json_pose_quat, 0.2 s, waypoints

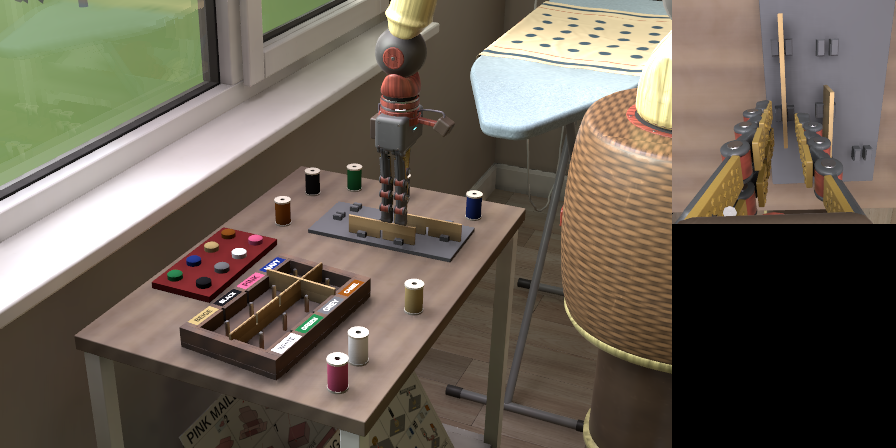R 480 35 812, 0 0 -100, 0 -100 0, 20. Camera -85 1468 1541, 39 -81 -44, -90 -43 -1
{"arm": {"position": [0.480, 0.035, 0.812], "rotation": [0.000, 1.000, -0.001, -0.001], "gripper": 0.020}}

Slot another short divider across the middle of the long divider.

{"arm": {"rotation": [0.001, 1.000, -0.002, 0.000]}}
